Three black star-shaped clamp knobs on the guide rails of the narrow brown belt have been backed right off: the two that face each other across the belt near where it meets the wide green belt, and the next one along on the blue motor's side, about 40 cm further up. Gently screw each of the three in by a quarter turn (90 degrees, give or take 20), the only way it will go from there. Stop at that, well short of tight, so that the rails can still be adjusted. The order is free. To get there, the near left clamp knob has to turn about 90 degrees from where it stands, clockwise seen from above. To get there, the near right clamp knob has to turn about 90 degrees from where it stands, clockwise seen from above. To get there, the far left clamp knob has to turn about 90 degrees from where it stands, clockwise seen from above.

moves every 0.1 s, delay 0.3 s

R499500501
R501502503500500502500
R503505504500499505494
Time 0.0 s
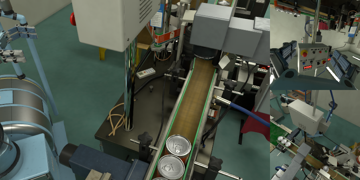C543 R402604426600507499502489599120

R506508505499499508500
R508511507499499511495
R509514508499499514500
R509517508499499517496
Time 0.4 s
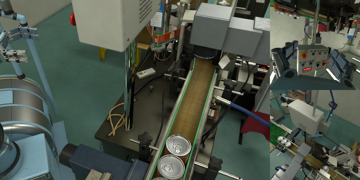C543 R403606427599512500502489599114

R509519509500499519500
R509519510500499519495
R509518510500498519500
R509518511501498519495
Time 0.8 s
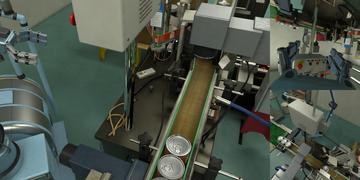C543 R408614431593537500503491600104

R510518512502498519500
R511518514503498519496
R514518514503498519500
R518518516503497518495
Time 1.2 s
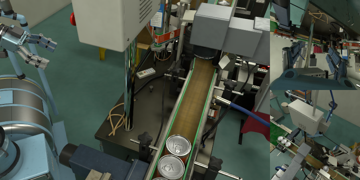C543 R413622435579561503503491600093

R522519517504496518500
R526521518505496518495
R532523519505495516500
R537525520504494514496
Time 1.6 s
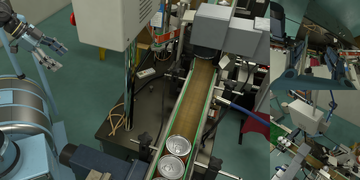C543 R421631441559580509502487599083

R541524519502494511500
R544522518501494507500
R546520516500495503500
R547519515499496500500
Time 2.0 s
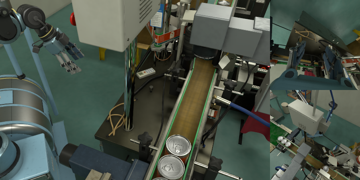C543 R437641449539590518498482598072

R548518514498496497500
R548517513498496496500
R549515512498497494500
R550513512498497492500
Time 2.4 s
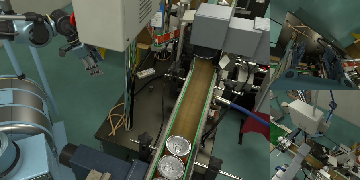C543 R458650456536591520491482598072

R551511510497497490500
R552508508497498489500
R553505506498498487500
R553503504499498485500
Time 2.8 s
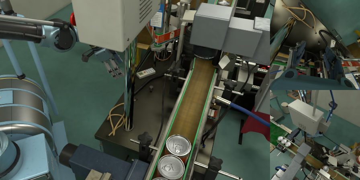C543 R478656460543588520485485598072

R552501503499498484500
R551500502499499482500
R546498502500499482500
R538497502501499483500
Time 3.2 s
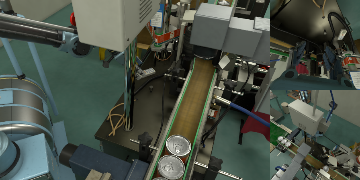C543 R501659462558579520479491597072

R530498502501499485500
R522498502501499488500
R513498502500500492500
hold
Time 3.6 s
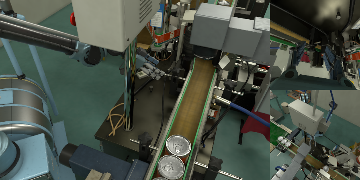C543 R521659462575562521476496597072

R500499503500500499500
R499499502
hold
R503499502500500498500
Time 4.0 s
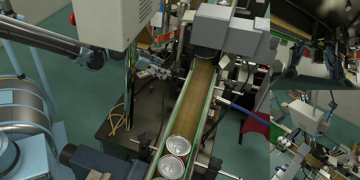C543 R526658462581555522475498597072

R510499503500499495500
R518502505500499494500
R524505508501499494500
R525508510501499495500
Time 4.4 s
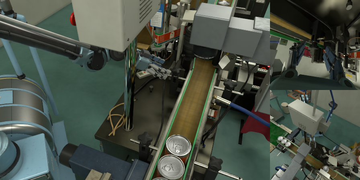C543 R527658462582553522475498597072

R523510509
R518509507
R513507505
R507504503
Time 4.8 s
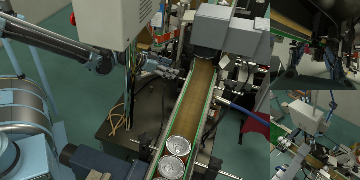C543 R537661465585546524473499596072

hold
hold
R499500501499500500470
hold
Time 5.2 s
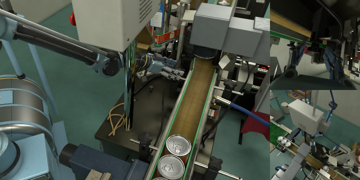C543 R543664467585546524473499596072

hold
hold
hold
hold
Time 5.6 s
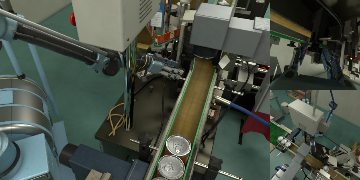C543 R543664466585546524473500596048

R499499503501501500493
R499499503501505501504
R499499504500509501500
R499500504500512502500
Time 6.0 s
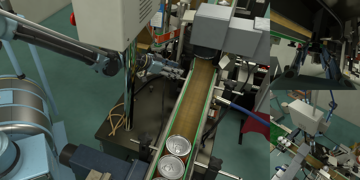C543 R543664466586546523474500597048

R499500504500515503500
R499500504501518503500
R499500504501519503500
R499499503501518503500
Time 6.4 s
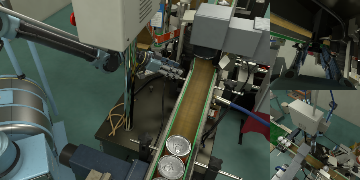C543 R543664466588548507492500600048

R500500503501518503500
R500500503501519503500
R500500503501519503500
R500500503501518503500
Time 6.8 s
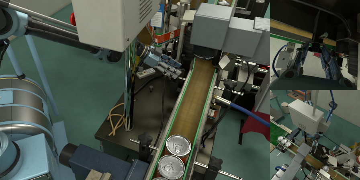C543 R543664467585550482521499598048

R500500503501519502500
R500500503502519502500
R500500503502519502500
R500501503502519502500
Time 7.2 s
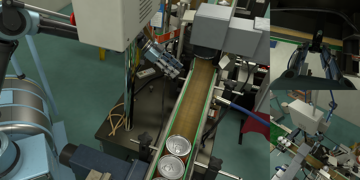C543 R543663467576553463544499590048

R500501503502519502500
R500501503503519502500
R500501503503519502500
R500501503503519501500
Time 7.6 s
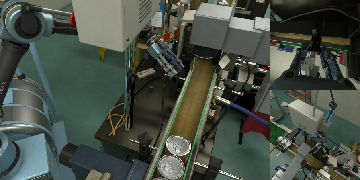C543 R543663467561555444568499573048

R500501503503519501500
R500501503503518501500
R500501503502517501500
R500501503502514500500
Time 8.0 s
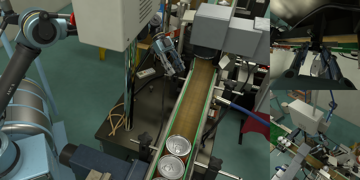C543 R543663468542558430586498551048

R500501503502510500500
R500502503502505500500
hold
hold
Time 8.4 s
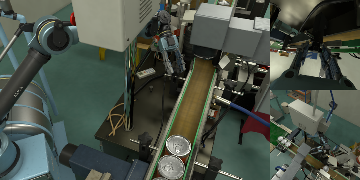C543 R543663468524560423596498528048

R500500501500500500500
hold
hold
hold
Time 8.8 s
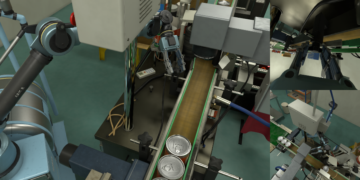C543 R543663468523560423596498527048

hold
hold
hold
hold
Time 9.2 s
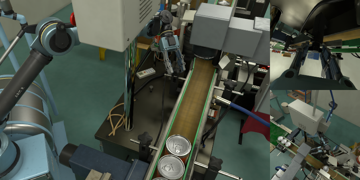C543 R543663468523560423596498527048

R500499501500500500524
hold
hold
hold
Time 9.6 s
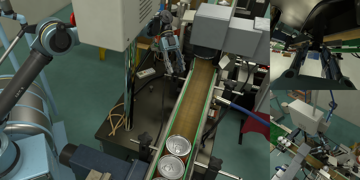C543 R543663468523560423596498527048

hold
R497497504501500499500
R495493508502499497500
R491492513503498494500
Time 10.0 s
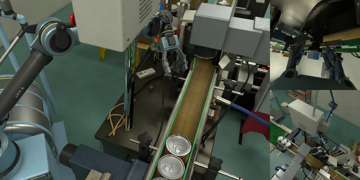C543 R543663468523560423596498527072

R487493515503496491500
R481495516505494489500
R476497516508493488500
R471498513510492488500
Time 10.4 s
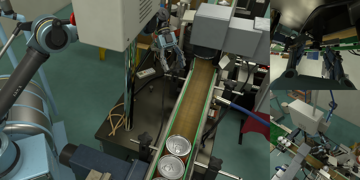C543 R541661471528561426595491529072

R467499509512492489500
R464499503515492493500
R463499497517492496500
R462498491518493499500
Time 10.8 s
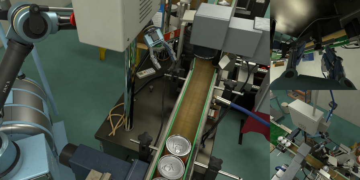C543 R528660478549563440587467537072

R462497486518494501500
R463495483518496503500
R463494482519497504500
R461493480519498505500
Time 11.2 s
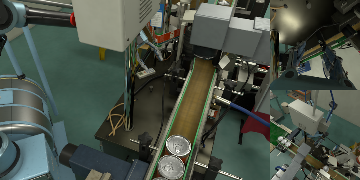C543 R514659475557572461582456537072

R459492478518499505500
R458491476518500504500
R457492473518502503500
R456495470516504503500
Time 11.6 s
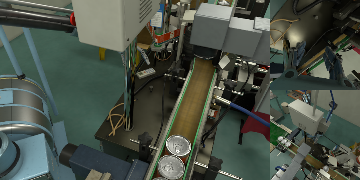C543 R495656465553584488583451525072

R457498467513506503500
R462501463510508503500
R467505459508509503500
R474507454506509503500
